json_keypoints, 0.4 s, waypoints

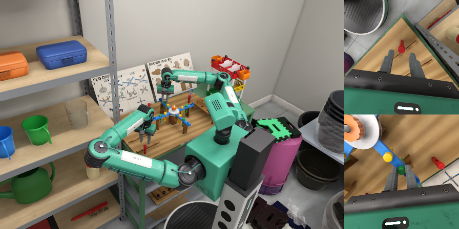R 645 -195 133, 0 0 -100, 67 74 0, 18. L 435 165 121, 1 -2 -100, 87 48 0, 34. Base. Camera -418 921 1166, 53 -60 -60, -71 -70 7
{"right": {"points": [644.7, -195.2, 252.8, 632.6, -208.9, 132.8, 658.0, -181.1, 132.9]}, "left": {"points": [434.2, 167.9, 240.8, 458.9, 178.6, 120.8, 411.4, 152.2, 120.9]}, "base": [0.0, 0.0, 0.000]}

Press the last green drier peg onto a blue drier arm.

{"right": {"points": [644.0, -195.4, 241.2, 637.8, -202.5, 121.2, 651.5, -187.6, 121.3]}, "left": {"points": [433.7, 168.2, 241.0, 458.5, 178.8, 121.0, 411.0, 152.5, 121.1]}, "base": [0.0, -0.1, 0.000]}
